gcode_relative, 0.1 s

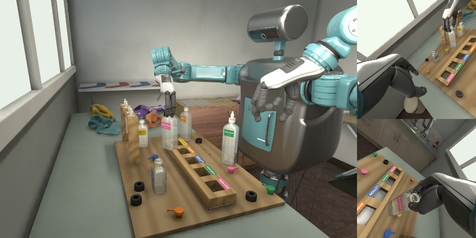R 517 -18 238, 0 0 -100, 16 99 0, 17, tips 15 30 124, 24 63 125, 6 61 125. L 386 347 312, -6 -20 -98, -95 30 0, 25, tips 15 -19 124, 15 -74 125, 7 -44 74. Base. Camera 749 745 447, -32 -90 -28, -94 33 2

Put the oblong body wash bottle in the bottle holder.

T1 G91 G1 X-7.3 Y21.3 Z1.0 A0.1 B0.1 C-3.3 S2.9
T2 G91 G1 X0.0 Y0.0 Z0.0 A0.0 B0.0 C0.0 S25.1
